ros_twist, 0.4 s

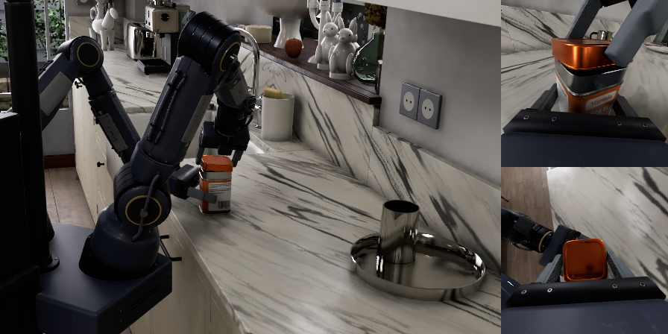R 428 -175 132, 40 42 -81, 61 -78 -11, 81. L 428 -183 49, 12 -97 -19, -99 -12 0, 90. Camera -993 -925 645, 86 40 -31, 43 -90 3

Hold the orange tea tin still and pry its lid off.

right_twist: {linear: {x: -0.001, y: 0.003, z: 0.055}, angular: {x: -0.18, y: -0.13, z: 0.00}}
right_gripper: {position: 0.071}
left_twist: {linear: {x: 0.000, y: 0.000, z: 0.006}, angular: {x: 0.00, y: 0.00, z: 0.00}}
left_gripper: {position: 0.080}
